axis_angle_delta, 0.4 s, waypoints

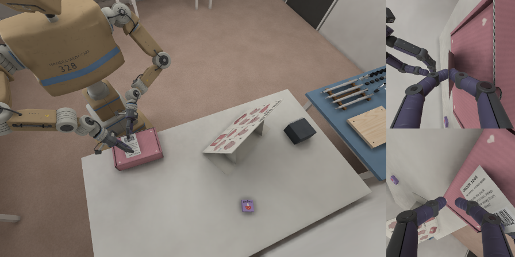R 528 -49 149, 48 39 -79, -85 -4 -53, 13, tips 0 -15 146, 0 14 147. L 442 -17 117, 73 -62 -29, -29 10 -95, 0, tips 0 3 145, 0 -7 146. Base. Camera 989 -52 1023, -36 32 -88, 63 77 2

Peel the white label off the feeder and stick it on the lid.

right position: 0.1 0.1 -4.4; rotation: 0.64 0.29 -0.71 0.8; gripper: 1.2; thumb: 0.0 0.0 0.0; index: 0.0 0.0 -0.1
left position: -0.1 0.1 -0.6; rotation: 0.46 0.89 0.03 2.1; thumb: 0.0 -1.9 -1.2; index: 0.0 2.9 -1.8
base: 0.0 0.0 0.0
